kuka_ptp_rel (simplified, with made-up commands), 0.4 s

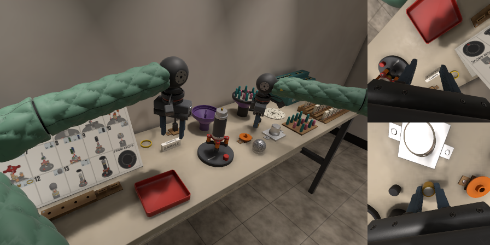R joints 95 54 -95 96 -87 88 -6, 826 -359 34, 0 0 -100, -73 68 0, 26. L joints 100 42 -84 115 101 -98 -142, 671 109 171, 0 0 -100, 59 81 0, 52. Torso joints 464. Camera 104 273 587, 80 -28 -54, -31 -95 4

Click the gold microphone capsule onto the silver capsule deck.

R: PTP_REL {A1 5.05, A2 -3.60, A3 3.30, A4 5.56, A5 4.58, A6 5.95, A7 -26.53}
R: GRIP(0.0)
L: PTP_REL {A1 0.08, A2 -0.02, A3 0.05, A4 -0.07, A5 0.10, A6 -0.08, A7 -0.03}
SET_torso({t1 -1.5})
